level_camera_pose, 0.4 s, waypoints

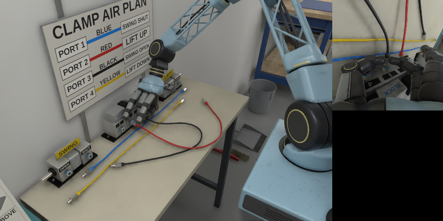R -88 686 904, -26 82 -50, -40 -57 -72, 6, tips 0 -17 158, 30 94 176, 0 12 161, -30 95 176. Camera 726, 0 58 81, 100 0 0
R478672476474582450460443428006t500500500i500500500m500500500r500500500

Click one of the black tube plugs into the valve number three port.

R477671476473583450461444428000t500515491i500501500m500476484
